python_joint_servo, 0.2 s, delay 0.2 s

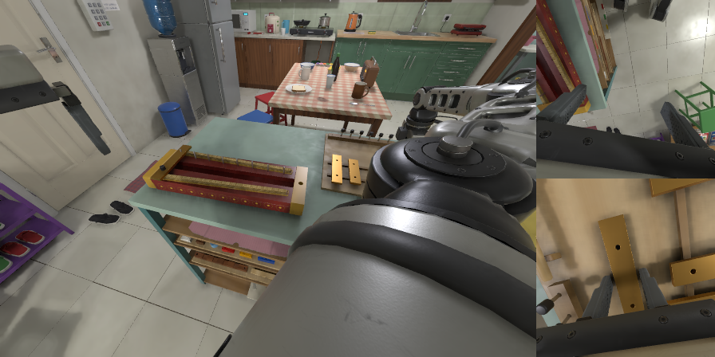R joints 80 111 -107 52 102 -73 -83, 44 -771 26, -13 -5 -99, -39 92 0, 40. L joints 117 8 -93 77 -64 97 -109, 428 -21 275, 0 0 -100, 0 100 0, 110. Torso joints 381. Base. Head -51 44. Camera 92 -63 428, 45 -55 -70, -77 -63 0
right.servo_j([1.393, 1.940, -1.864, 0.909, 1.772, -1.272, -1.453])
right.gripper.move(0.040)
left.servo_j([2.044, 0.133, -1.616, 1.345, -1.117, 1.691, -1.911])
left.gripper.move(0.110)
torso.move(0.381)
base.move(0.000, 0.000, 0.000)
head.move(-0.885, 0.775)

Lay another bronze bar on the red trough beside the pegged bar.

right.servo_j([1.393, 1.949, -1.862, 0.923, 1.769, -1.262, -1.448])
right.gripper.move(0.016)
base.move(0.000, 0.000, 0.001)
